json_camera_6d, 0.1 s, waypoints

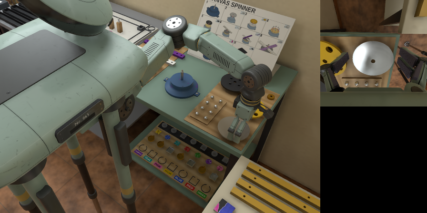R 300 83 1040, 1 70 71, -61 57 -55, 120. Base. Camera 836, -1 -70 -71
{"arm": {"position": [0.300, 0.083, 1.040], "rotation": [0.793, 0.426, -0.436, -0.609, 0.571, -0.551], "gripper": 0.120}, "base": [0.000, 0.000, 0.000]}

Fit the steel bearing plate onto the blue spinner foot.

{"arm": {"position": [0.300, 0.085, 1.042], "rotation": [0.797, 0.424, -0.431, -0.604, 0.573, -0.554], "gripper": 0.120}, "base": [0.000, 0.000, 0.000]}
